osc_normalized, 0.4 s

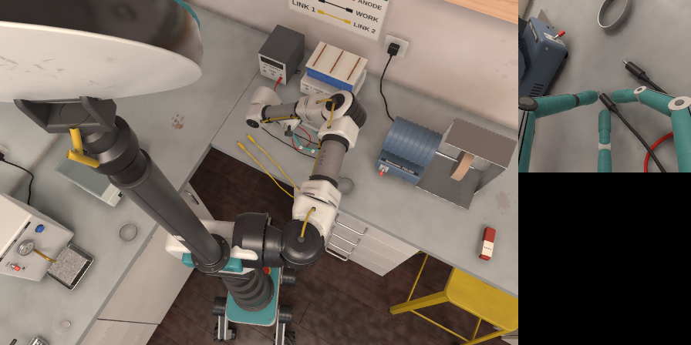R 494 -263 940, -24 -76 -60, 17 57 -80, 18, tips 0 -15 200, 14 8 199, -13 8 200. Base. Camera -176 -207 2282, 37 12 -92, 11 -99 -8

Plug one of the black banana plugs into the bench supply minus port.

[0.031, -0.123, -0.129, 0.001, 0.002, -0.015, 0.79, 0.000, 0.000, 0.000, 0.000, 0.000, 0.000, 0.000, 0.000, 0.000, 0.000, 0.000, 0.000]
